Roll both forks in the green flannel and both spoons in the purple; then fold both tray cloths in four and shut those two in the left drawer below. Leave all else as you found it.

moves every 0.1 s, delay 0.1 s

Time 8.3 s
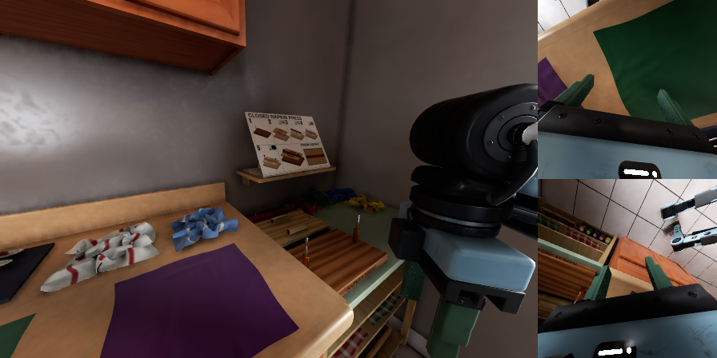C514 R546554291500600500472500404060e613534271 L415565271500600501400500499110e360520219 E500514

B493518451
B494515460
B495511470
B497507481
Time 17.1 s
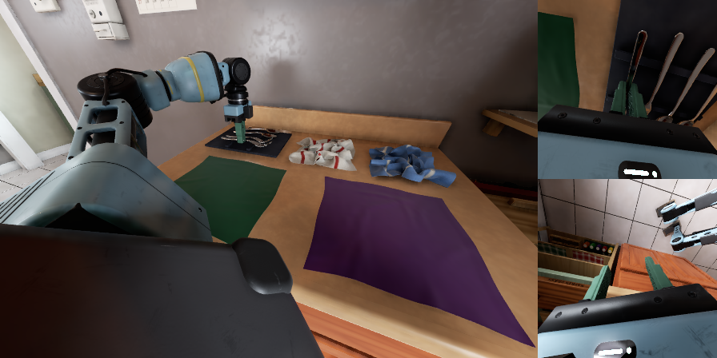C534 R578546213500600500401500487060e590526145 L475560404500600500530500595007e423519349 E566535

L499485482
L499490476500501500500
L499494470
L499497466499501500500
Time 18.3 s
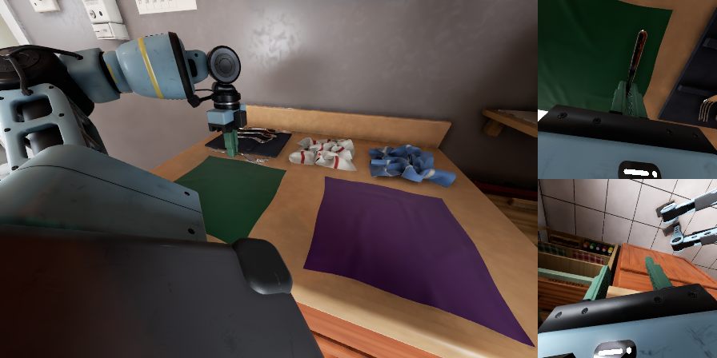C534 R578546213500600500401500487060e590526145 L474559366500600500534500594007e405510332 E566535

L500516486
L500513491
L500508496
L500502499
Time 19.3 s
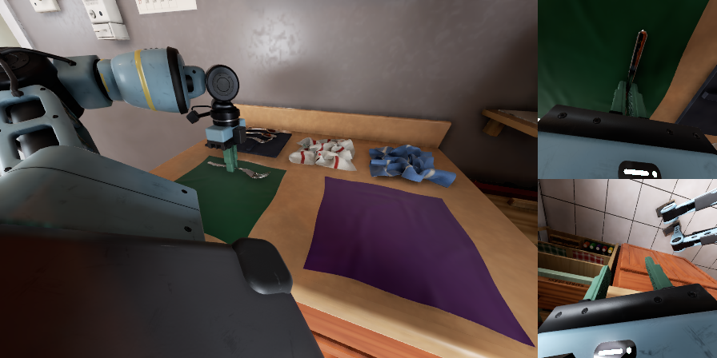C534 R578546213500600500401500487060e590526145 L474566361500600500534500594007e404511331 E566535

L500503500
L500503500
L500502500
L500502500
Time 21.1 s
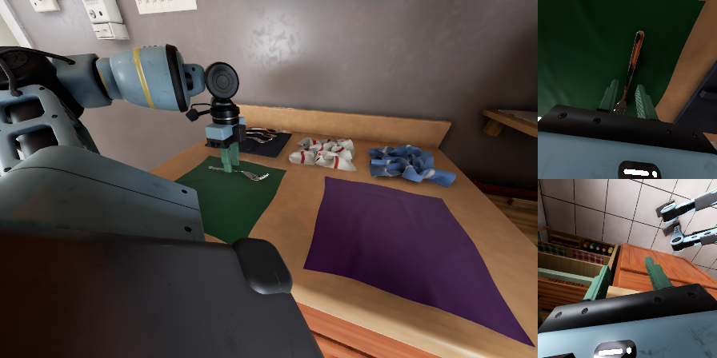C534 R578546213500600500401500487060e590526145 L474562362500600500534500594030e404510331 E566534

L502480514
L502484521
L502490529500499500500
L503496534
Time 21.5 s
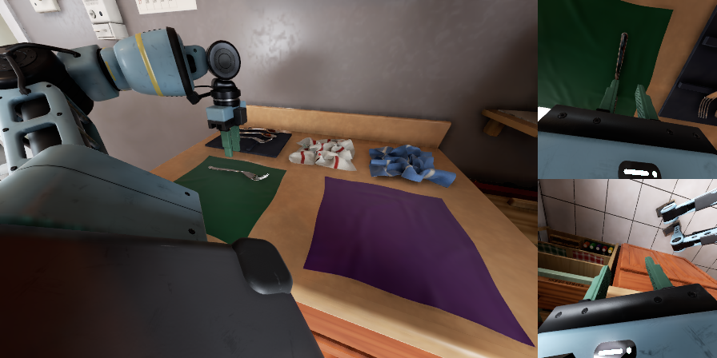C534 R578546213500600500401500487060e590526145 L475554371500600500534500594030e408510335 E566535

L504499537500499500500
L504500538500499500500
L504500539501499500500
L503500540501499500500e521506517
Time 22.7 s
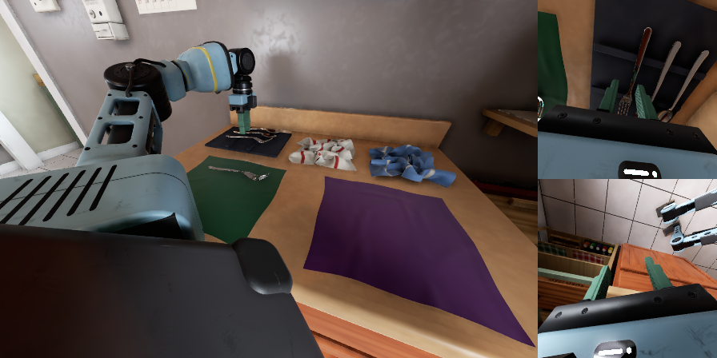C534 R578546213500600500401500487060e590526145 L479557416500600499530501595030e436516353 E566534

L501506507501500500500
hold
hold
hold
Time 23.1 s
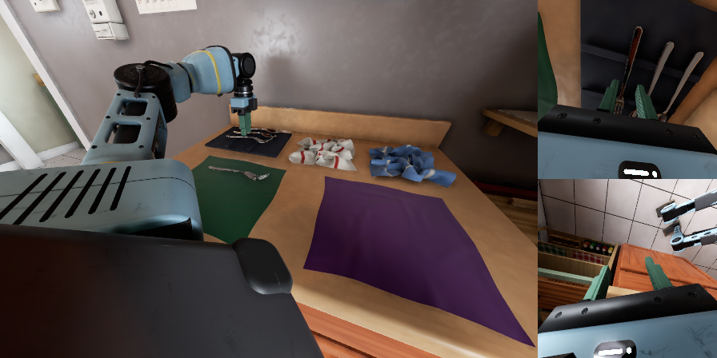C534 R578546213500600500401500487060e590526145 L479559418500600500530500595030e437516354 E566534

L500503500
L501506499
L502508498
L502509498
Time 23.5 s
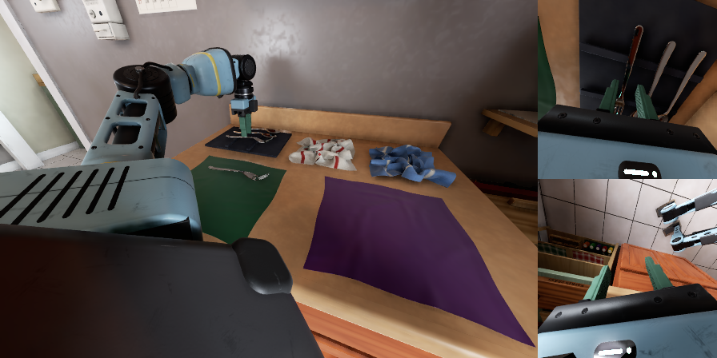C534 R578546213500600500401500487060e590526145 L480561417500600500530500595030e436517354 E566535

L502509499
L502507499
L501504499
hold
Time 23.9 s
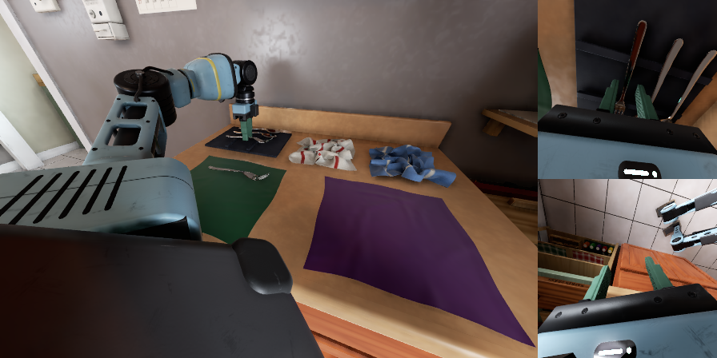C534 R578546213500600500401500487060e590526145 L480564417500600500530500595030e435519354 E566535

hold
L500500500500500500495
hold
L500500500500500500495
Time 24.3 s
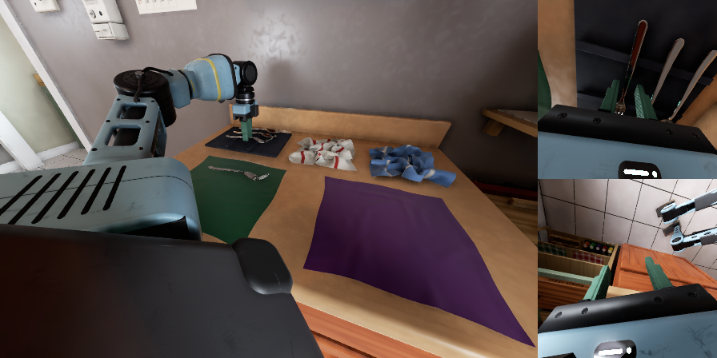C534 R578546213500600500401500487060e590526145 L480564417500600500530500595025e435519354 E566535

L500500500500500500495
L500500500500500500495
L500500500500500500495
L500500500500500500495
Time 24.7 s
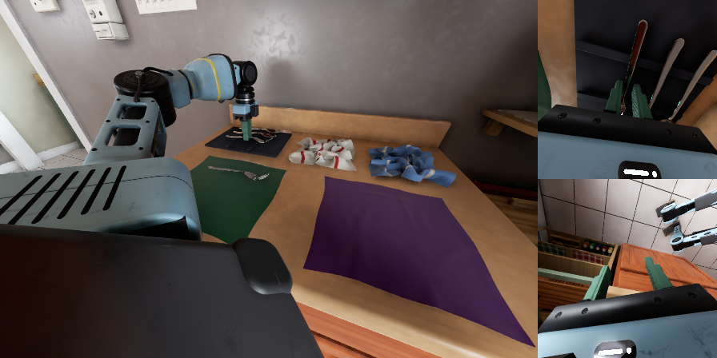C534 R578546213500600500401500487060e590526145 L480564417500600500530500595015e435519354 E566534

L500500500500500500495
L500500500500500500496
L500500500500500500497
hold
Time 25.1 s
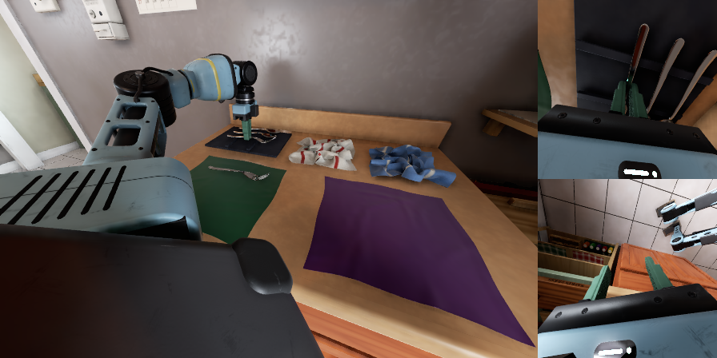C534 R578546213500600500401500487060e590526145 L480564417500600500530500595008e435519354 E566534

L500500500500500500497
hold
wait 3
L499493499
L499486498
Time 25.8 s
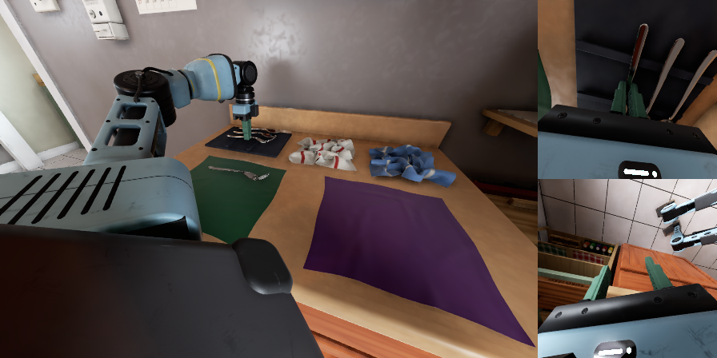C534 R578546213500600500401500487060e590526145 L480564417500600500530500595007e435518354 E566534

L499481494
L499481488
L498484481500501500500
L497489474e479499492
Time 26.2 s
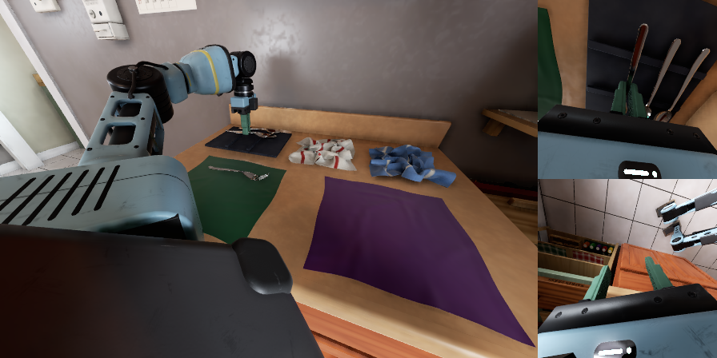C534 R578546213500600500401500487060e590526145 L480556413500600500530500595007e432516352 E566534

L498493468500501500500
L498496465500502500500e476495487
L497499463e477488483
L495499462e477487481
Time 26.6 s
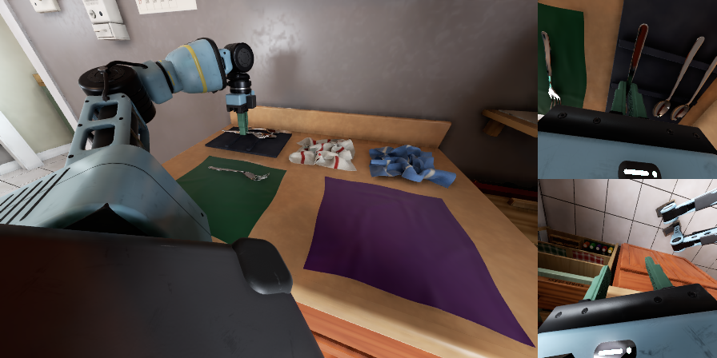C534 R578546213500600500401500487060e590526145 L478554399500600501532499595007e421514347 E566534

L495499462499501500500
L496500463499502500500
L496500463
L496500463500501500500
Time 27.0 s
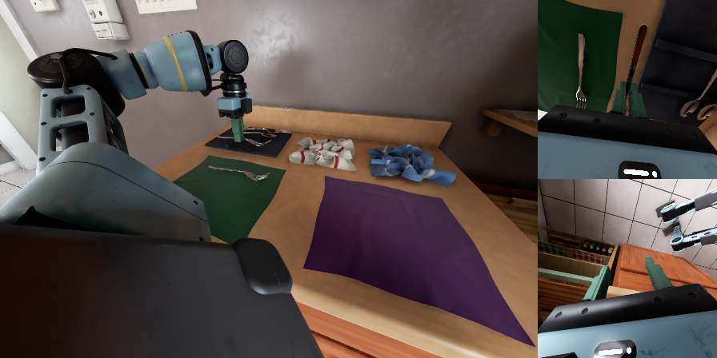C534 R578545213500600500401500487060e590526145 L476554383500600500533500594007e412510339 E566534

L496502465500501500500
L496506467
L497510471499501500500
L498513477
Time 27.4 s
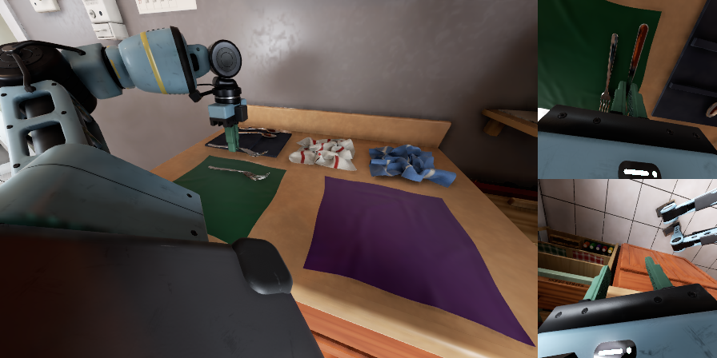C534 R578545213500600500401500487060e590526145 L475556368500600501534499594007e406509332 E566535

L499514483
L499513489
L500507494
L500502498
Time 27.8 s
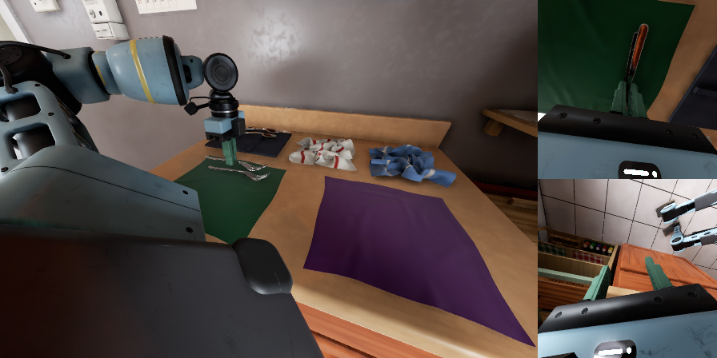C534 R578545213500600500401500487060e590526145 L474562361500600500535500594007e404509330 E566534

hold
hold
L501502500
L502504500
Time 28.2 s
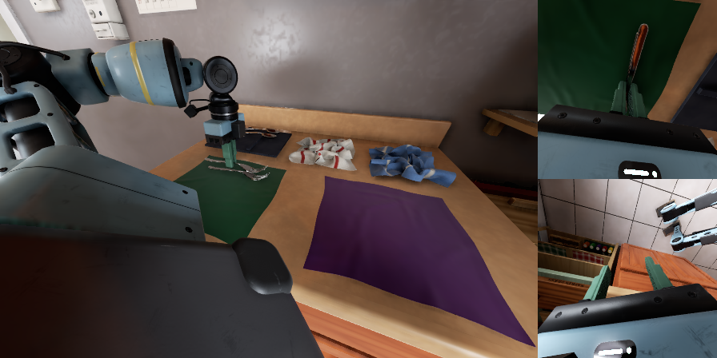C534 R578545213500600500401500487060e590526145 L474562361500600500535500594007e404509330 E566535

L503505499
L503505499
hold
hold
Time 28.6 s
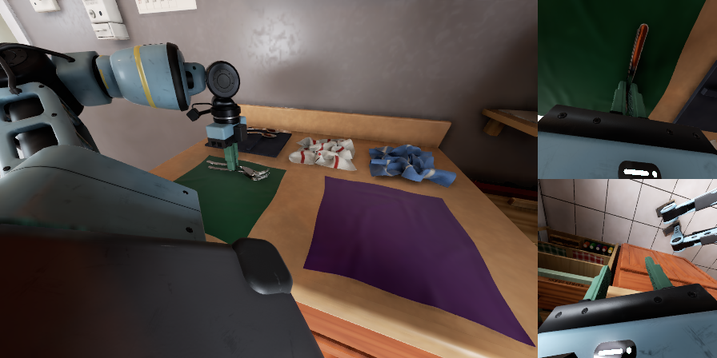C534 R578545213500600500401500487060e590526145 L475564361500600500535500594007e404510331 E566534

hold
L501500500
L501501500
L500502500
L500502500
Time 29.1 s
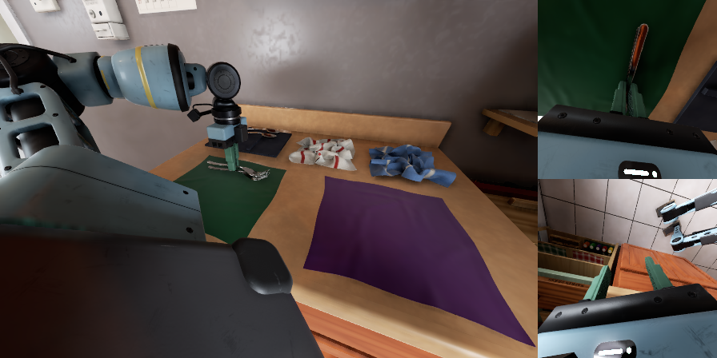C534 R578545213500600500401500487060e590526145 L475565361500600500535500594007e404510331 E566534

L500502500
L500502500
L500502500
L500502500
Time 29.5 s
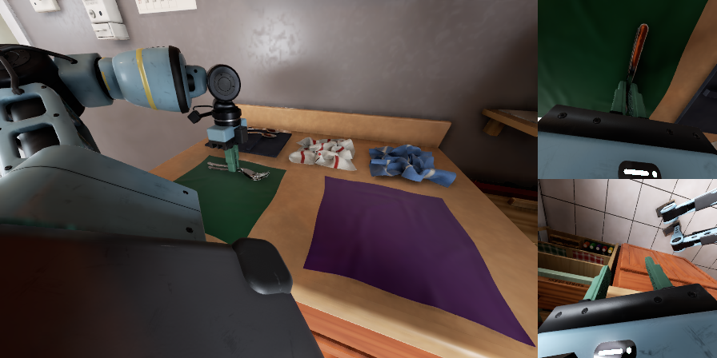C534 R578545213500600500401500487060e590526145 L475565361500600500535500594007e404510331 E566535

L500502499
L500500500
hold
L500500500
hold
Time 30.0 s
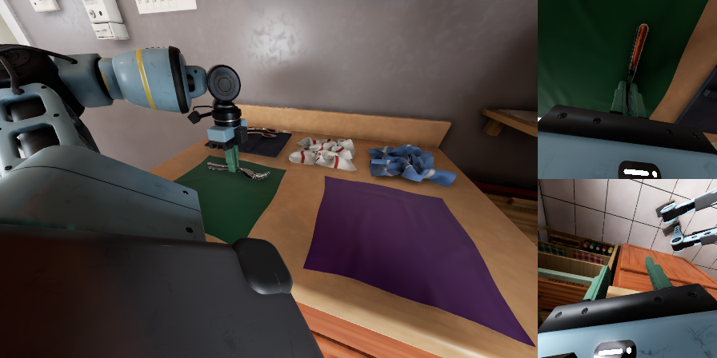C534 R578545213500600500401500487060e590526145 L475565361500600500535500594007e404510331 E566535

hold
hold
L500500500500500500523
hold
hold
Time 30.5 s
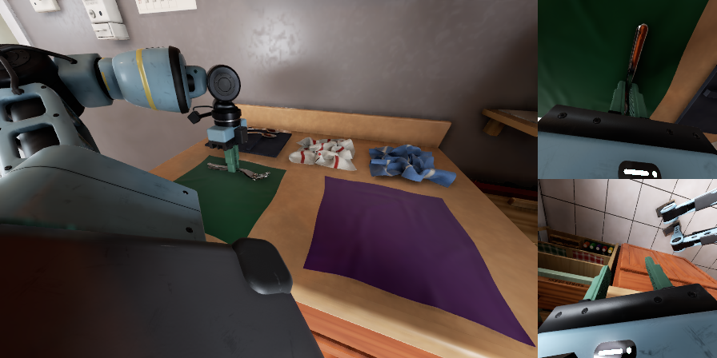C534 R578545213500600500401500487060e590526145 L475565361500600500535500594024e404510331 E566534

hold
hold
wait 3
L500492500
L500484502500500500503
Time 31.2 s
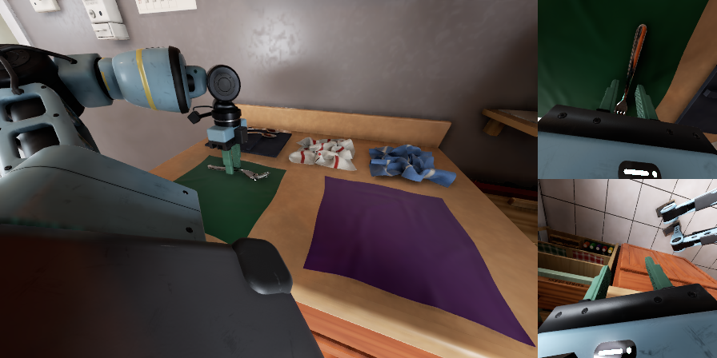C534 R578545213500600500401500487060e590526145 L475564361501600500535500594030e404510331 E566534

L501479507
L502478513
L504482521501499500500
L505488529503499500500
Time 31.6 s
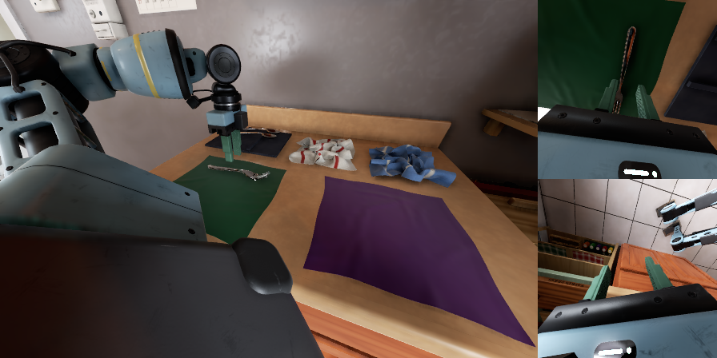C534 R578545213500600500401500487060e590526145 L476555366501600500534499594033e407509333 E566535

L506494536503499500500
L507497542503499499500
L508499544503499499500
L508500544503499499500
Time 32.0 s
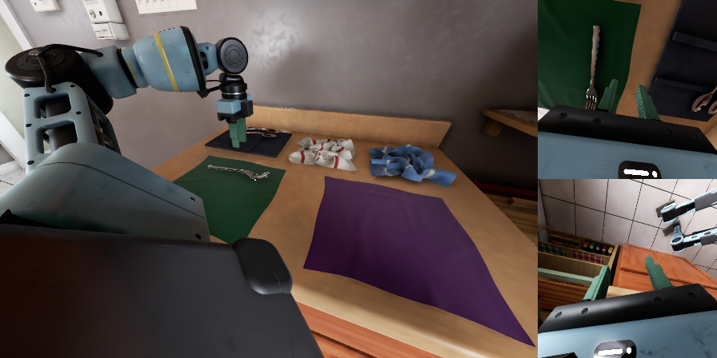C534 R578545213500600500401500487060e590526145 L479553383501600504533495594033e414511341 E566535

L508501545503499499500e521506517
L507501545503499499500e523505516
L507501545503498499500e525505516
L507501545504498499500e527503515
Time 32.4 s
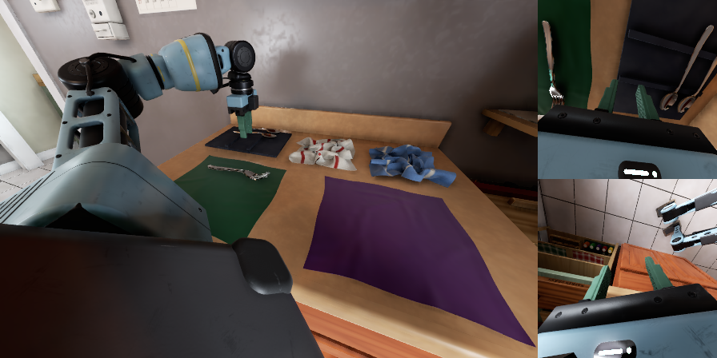C534 R578545213500600500401500487060e590526145 L482553403502600508531492595033e424514348 E566535

L507502545504498499500e528500512
L506503543503499499500e530497509
L505505539503499499500e531496509
L505507534503499499500
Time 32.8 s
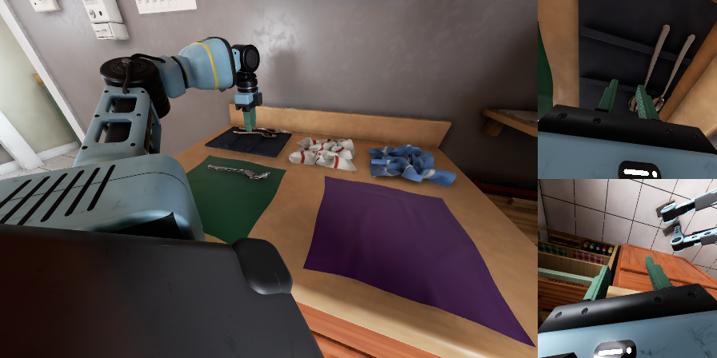C534 R578545213500600500401500487060e590526145 L485555421503599512530488595033e438513353 E566535

L504509526
L503509518
L502506509
hold
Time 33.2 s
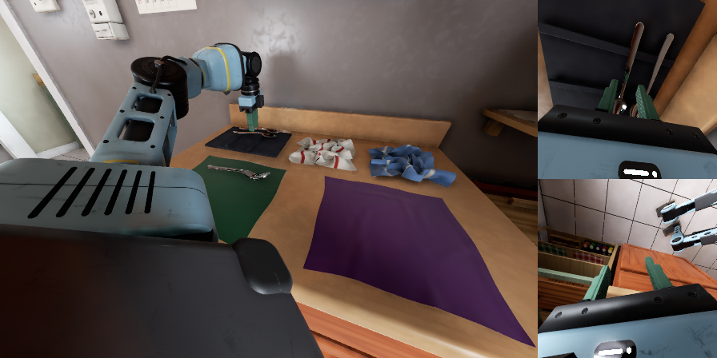C534 R578545213500600500401500487060e590526145 L487558429503599513530486595033e446514355 E566535

hold
hold
L501503500
L502507499
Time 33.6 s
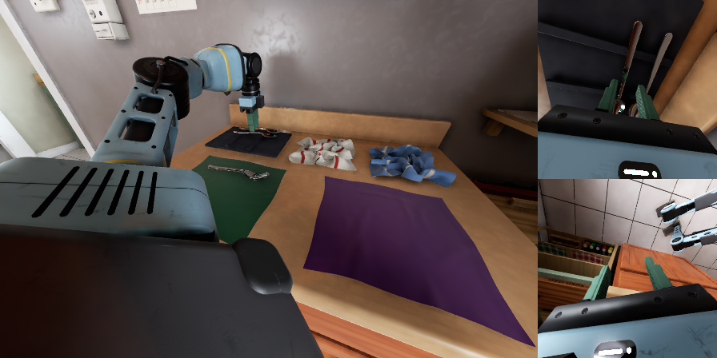C534 R578545213500600500401500487060e590526145 L487559429504599514530486594033e445514355 E566534

L503510498500501500500
L503510498500502499500
L503510498
L502508498500501500500
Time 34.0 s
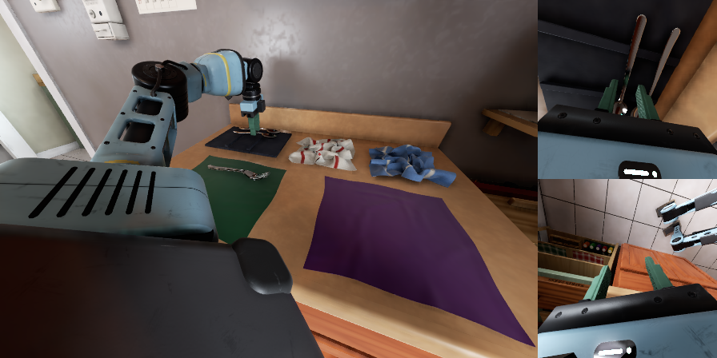C534 R578545213500600500401500487060e590526145 L488563428505599514531486594033e444516356 E566534

L501504499
hold
hold
L500500500500500500495
hold
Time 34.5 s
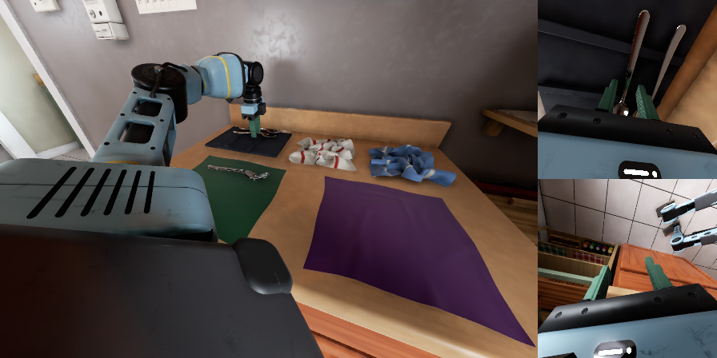C534 R578545213500600500401500487060e590526145 L488564428504599514532486594032e443516356 E566534

L500500500500500500495
L500500500500500500495
hold
L500500500500500500495
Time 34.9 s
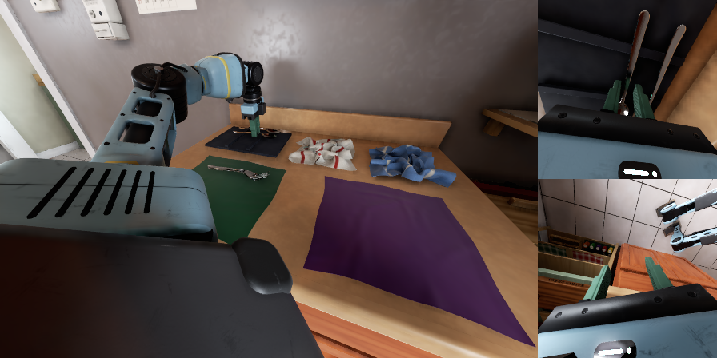C534 R578545213500600500401500487060e590526145 L488564428504599514532486594023e443516356 E566534

hold
L500500500500500500495
hold
L500500500500500500496
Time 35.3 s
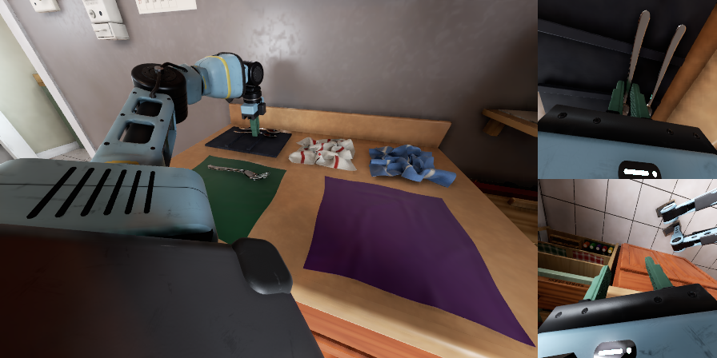C534 R578545213500600500401500487060e590526145 L488564428504599514532486594013e443516356 E566534

hold
L500500500500500500497
hold
hold
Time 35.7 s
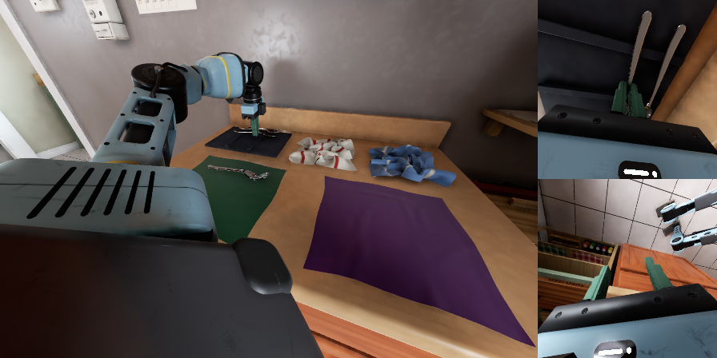C534 R578545213500600500401500487060e590526145 L488564428504599514532486594006e443516356 E566534

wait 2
L500492498500500500505
L500483495
L502476489500500500505
L505475483
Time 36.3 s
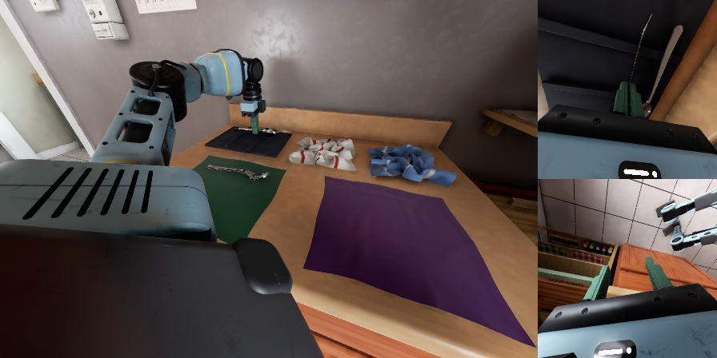C534 R578545213500600500401500487060e590526145 L488559426504599514531486594002e442514355 E566535

L509478477
L513484471e489489492
L518490465
L521493461
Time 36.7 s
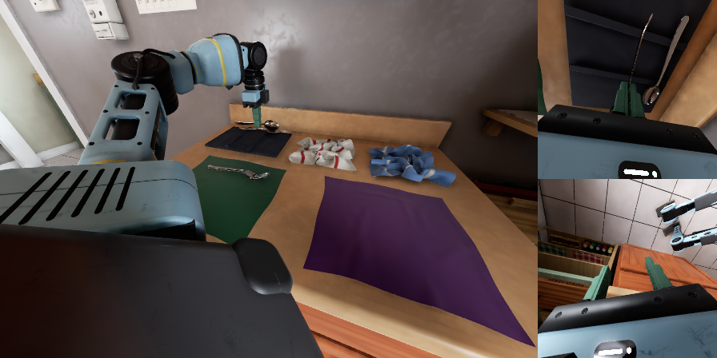C534 R578545213500600500401500487060e590526145 L493551415504599514531485594002e438510351 E566535

L523495460
L523496460
L523496460500501501500
L523496460
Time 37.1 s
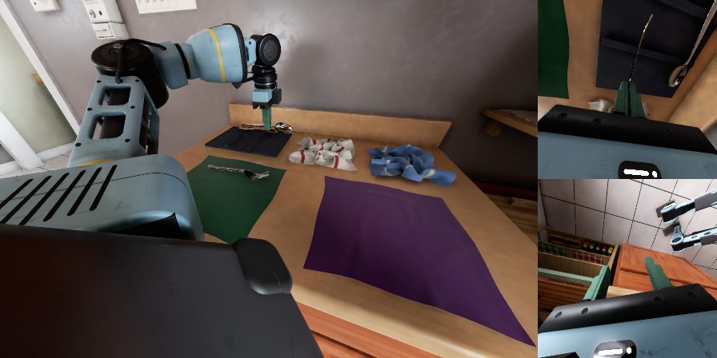C534 R578545213500600500401500487060e590526145 L503549398504599514531485594002e435506349 E566534

L524496460e505485493
L525497461e508484493
L527498463e513484494
L529499466e517484494
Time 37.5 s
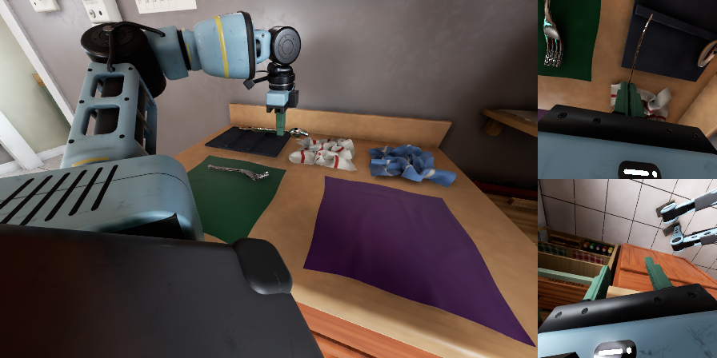C534 R578545213500600500401500487060e590526145 L514548381504599514532485594002e439500346 E566535

L531500468e522483494
L533501468
L533501469
L534501470500501500500
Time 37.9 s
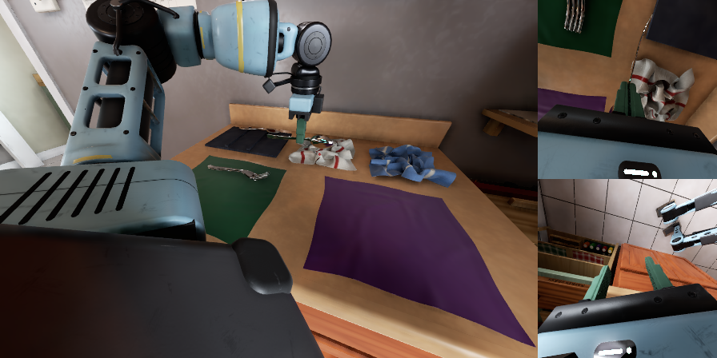C534 R578545213500600500401500487060e590526145 L528549366504599514532486594002e450492343 E566534

L534501470e531490494
L534501470e531496497
L534501471e532503502
L535502471500501500500e533509504
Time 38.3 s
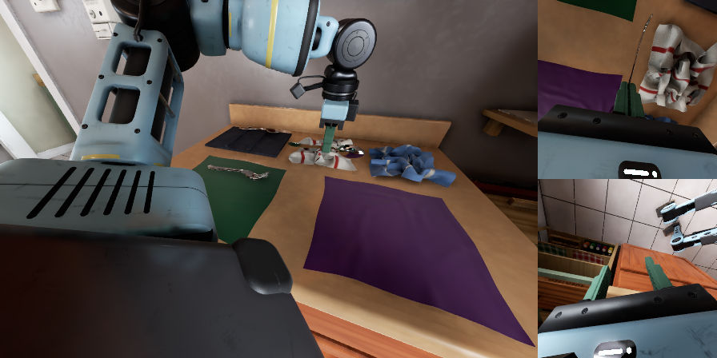C534 R578545213500600500401500487060e590526145 L543550352504599513534486593002e464490342 E566535

L535503471e534512505
L533504471501501500500e535513503
L531506473e533513502
L528511475e531515501
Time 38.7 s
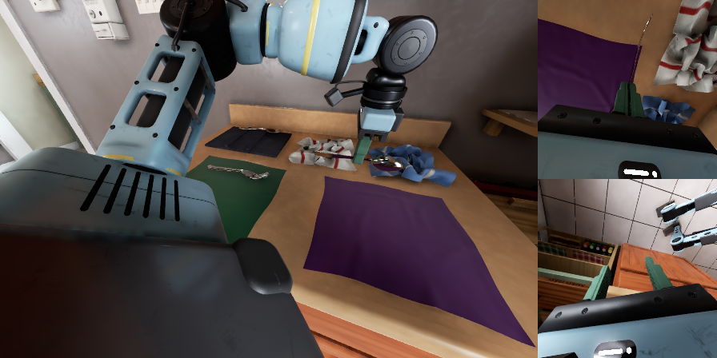C534 R578545213500600500401500487060e590526145 L558551339504599514535486593002e480495343 E566535

L522517478e526514501
L517522482e521515502
L511521487e515515504
L506518492e509511503
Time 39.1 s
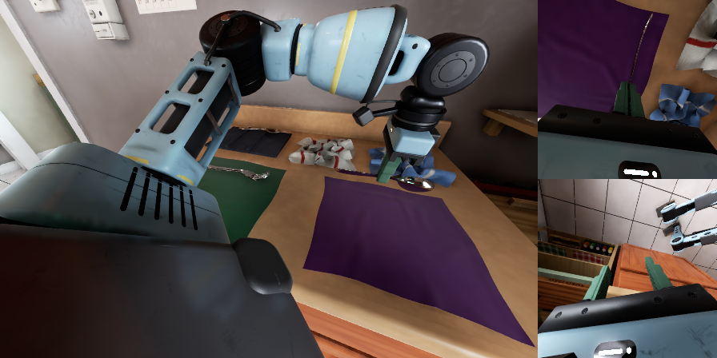C534 R578546213500600500401500487060e590526145 L567560330504599513535486593002e489502344 E566534

L503510496e504505501
hold
hold
hold
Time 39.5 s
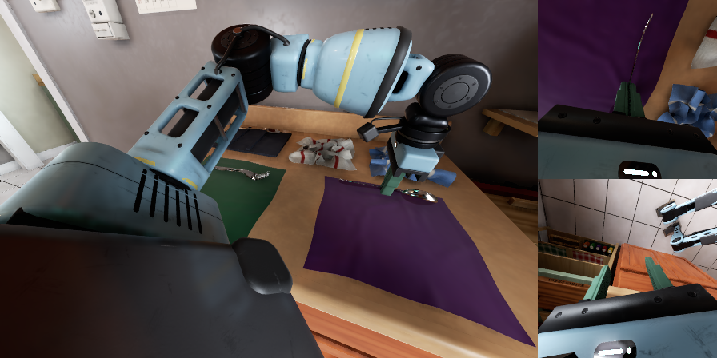C534 R578545213500600500401500487060e590526145 L568563328504599513535486593002e490503344 E566535

L500500500502500499500
L500501500505500499500
L499501500508500498500e501499499
L500500500511500497500e501502501
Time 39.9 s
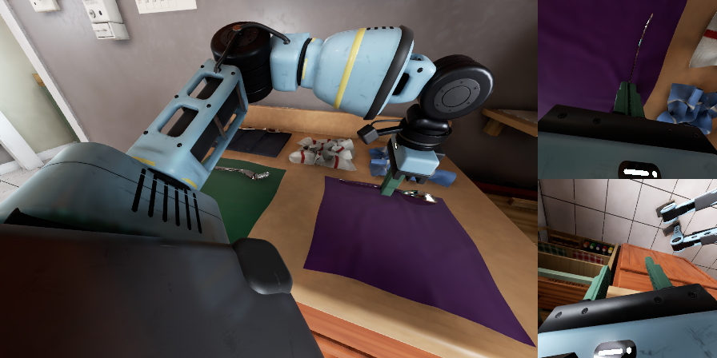C534 R578545213500600500401500487060e590526145 L568563328506598520535480591002e490502343 E566535

L500500501513500496500
L500500500514500496500e503499498
L500499500514500496500e504502499
L500500500514500496500
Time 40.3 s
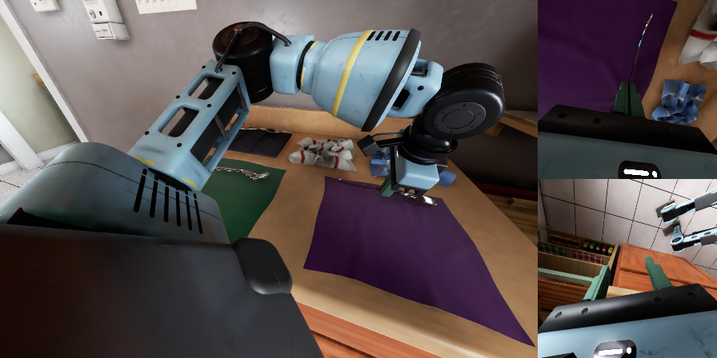C534 R578545213500600500401500487060e590526145 L568563328512592538533460585002e492503343 E566534

L499500500514500496500e506500497
L499498500514500496500e507504499
L500499500514500496500
L500499500513500496500
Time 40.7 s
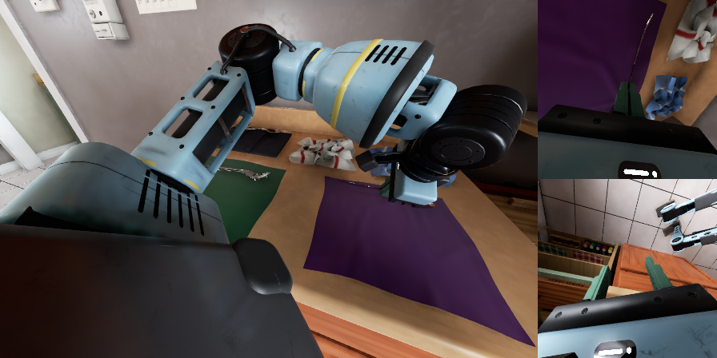C534 R578545213500600500401500487060e590526145 L567563328517581556530441575002e495503341 E566534

L500499499509500497500e506501497
L499499499505500498500
Le503506502
L500500501501500500500
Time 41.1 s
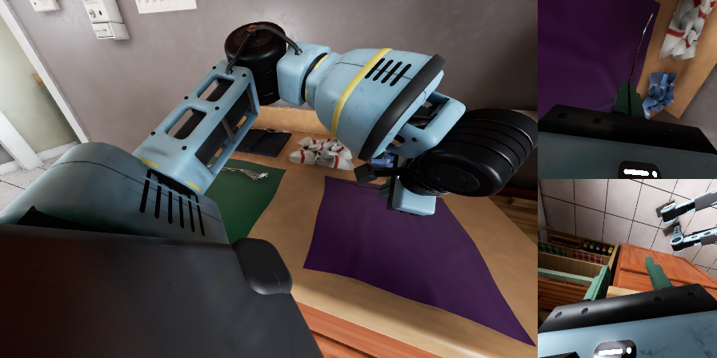C534 R578545213500600500401500487060e590526145 L567563327520574564528433569002e497503341 E566535

hold
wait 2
L500501499
L500502500
L500502500
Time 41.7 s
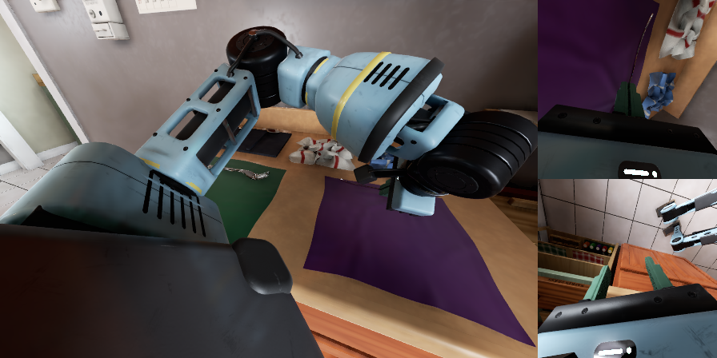C534 R578545213500600500401500487060e590526145 L567563327520574564528433569002e497504341 E566535

L500502500
L500502500
L500502500
L500502500
